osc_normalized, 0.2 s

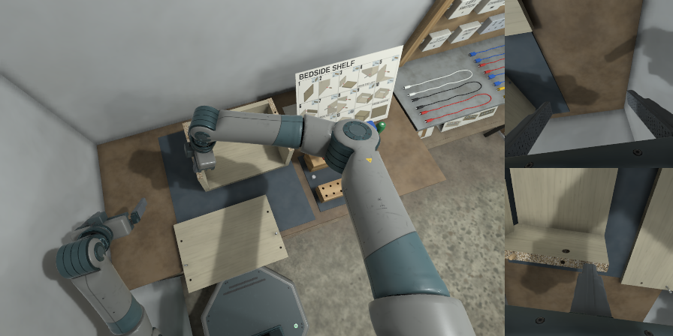R 632 0 1030, 1 28 -96, -100 0 -1, 0. L 569 256 1038, 58 0 -82, 0 100 0, 128. Base. Camera 302 -80 1810, 33 -11 -94, -31 -95 0

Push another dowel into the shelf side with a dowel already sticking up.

[0.002, 0.000, -0.001, 0.000, 0.000, 0.000, 1.00, 0.000, 0.000, 0.000, 0.000, 0.000, 0.000, -1.00, 0.000, 0.000, 0.000]
